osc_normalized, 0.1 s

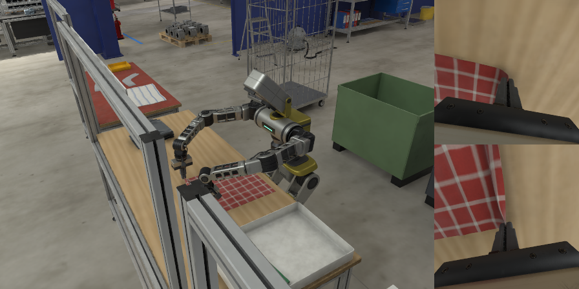R 571 -172 843, 0 0 -100, 100 -2 0, 3. L 577 153 843, 0 0 -100, 100 -2 0, 3. Base. Camera 1097 1334 1977, -38 -77 -51, -88 48 -6

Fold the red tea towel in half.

[-0.026, 0.003, 0.062, 0.000, -0.008, 0.000, 0.94, -0.025, 0.000, 0.062, -0.003, -0.013, 0.000, 0.91, 0.000, 0.000, 0.000]
